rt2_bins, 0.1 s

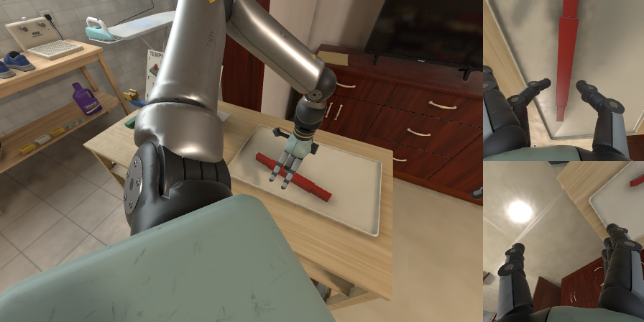R 590 -12 294, 0 0 -100, 0 100 0, 126, tips 0 -75 145, 23 74 147, 0 74 147, -23 74 147. L 440 397 76, 0 1 -100, 91 42 1, 41, tips 0 30 145, 23 -102 129, 0 -28 146, -23 -103 129. Base. Head 65 48. Camera 88 74 598, 28 60 -75, 91 -42 0

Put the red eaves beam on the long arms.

0 128 128 128 128 128 128 0 128 128 128 128 128 128 128 128 128 128 128 128 128 129 124 128 128 128 172 128 128 128 128 128 128 128 128 128 128 128 128 128 128 128 128 128
